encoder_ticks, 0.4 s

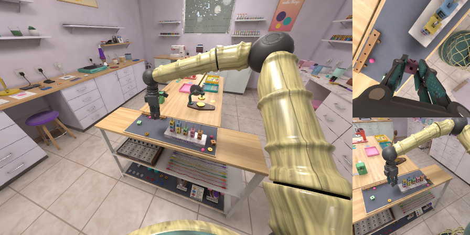R joints 124 23 57 95 -59 -72 -21, 758 -18 160, 0 0 -100, -98 19 0, 27. Torso joints 494. Base. Head -12 36. Camera 136 -19 579, 79 -17 -59, -21 -98 0
3464,2306,2696,3132,1381,1233,1810,27,494,0,0,2048,1911,2457

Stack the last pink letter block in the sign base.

3544,2404,2662,3221,1393,1212,1896,0,494,0,0,2048,1912,2457
